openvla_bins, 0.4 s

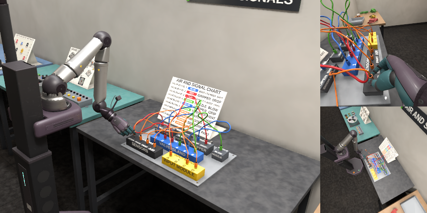R -149 143 1747, 56 56 61, 49 36 -79, 2, tips 14 35 125, 16 57 126, 7 45 63, -10 44 56, -22 42 50. Base. Camera 1726, 2 -92 -40

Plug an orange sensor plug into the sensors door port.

128 132 130 128 128 128 1 128 129 127 128 127 127 128 128 128 128 128 128 128 128 128 128 128 128
